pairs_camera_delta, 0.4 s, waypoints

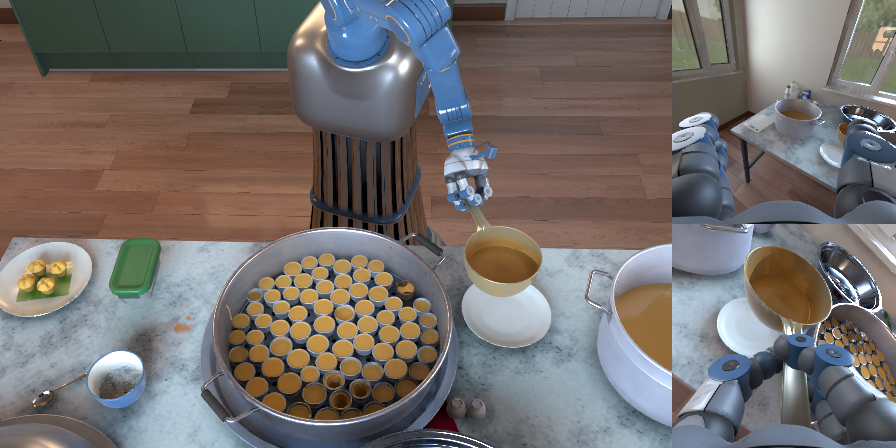R 298 -48 1450, 18 98 -13, -84 8 -54, 0, tips 0 -10 112, 16 1 110, -18 10 114. L 523 -538 1525, 43 69 -59, -89 24 -38, 115, tips 0 72 116, 15 -71 117, -15 -71 117. Camera 1266, -5 -69 -72

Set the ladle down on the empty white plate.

R: position x=+34 y=+48 z=+49 rotation rx=-0.8 ry=+0.8 rz=+0.2 thumb thumb_x=+0 thumb_y=+14 thumb_z=-12 index index_x=-5 index_y=+5 index_z=+4 middle middle_x=+6 middle_y=-15 middle_z=-11 | L: position x=+0 y=+0 z=+0 rotation rx=+0.0 ry=+0.1 rz=+0.0
